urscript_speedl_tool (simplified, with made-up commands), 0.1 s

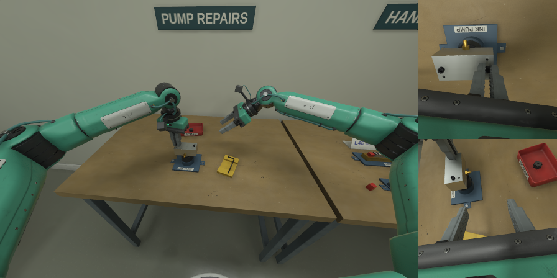R 62 337 520, -75 65 7, 9 0 100, 64. L -137 382 458, 1 100 1, -96 0 29, 9. Camera 1322, 0 62 78, 100 0 0

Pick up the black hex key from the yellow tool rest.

right: speedl(in_tool([0.000, 0.000, 0.000, 0.00, 0.00, 0.00]), a=5)
right: rq_move(107)
left: speedl(in_tool([0.000, 0.000, 0.000, 0.00, 0.01, 1.85]), a=5)
left: rq_move(255)
